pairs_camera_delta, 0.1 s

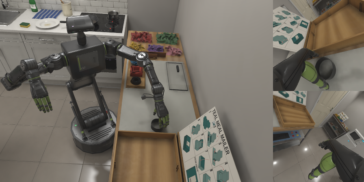R -501 63 1108, -4 72 69, 53 60 -60, 96, tips 15 -12 123, 21 106 124, 4 106 125, -13 107 122, -28 104 102. L 147 201 1343, -5 73 69, -34 -66 67, 96, tips 15 15 122, 20 -99 126, 4 -107 125, -13 -107 121, -28 -105 102. Base. Camera 1140, 5 -72 -69

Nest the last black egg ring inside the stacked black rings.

R: position x=+0 y=+0 z=+0 | L: position x=-1 y=+12 z=+14 grip=-2 thumb thumb_x=+0 thumb_y=-6 thumb_z=+2 index index_x=+1 index_y=-1 index_z=-1 middle middle_x=+0 middle_y=+4 middle_z=+1 ring ring_x=+0 ring_y=+4 ring_z=+1 little little_x=+0 little_y=+3 little_z=+2 | base forward=+0 left=+0 turn_left=+0.0
